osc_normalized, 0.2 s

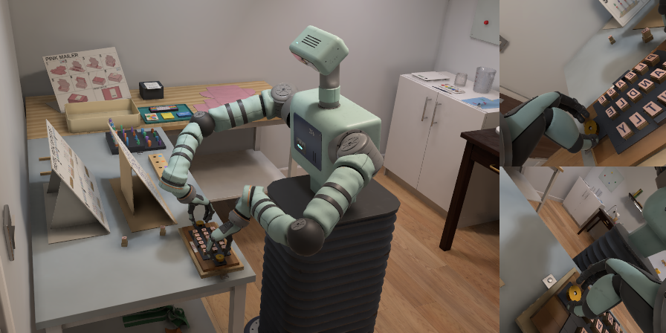R 422 -93 54, 0 1 -100, -99 -15 0, 30, tips 13 18 105, 20 61 105, 5 61 105. L 420 105 55, 0 -1 -100, -99 -13 0, 30, tips 13 -18 104, 20 -60 106, 6 -60 106. Base. Camera 849 1286 970, -36 -82 -44, -93 37 5

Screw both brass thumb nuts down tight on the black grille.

[0.002, 0.000, 0.003, 0.000, -0.005, 0.044, 0.26, 0.000, 0.000, 0.000, 0.000, 0.000, 0.000, 0.000, 0.000, 0.000, -0.001, 0.002, 0.001, 0.006, 0.008, 0.035, 0.26, 0.000, 0.000, 0.000, 0.000, 0.000, 0.000, 0.000, 0.000, 0.000, 0.000, 0.000, 0.000]
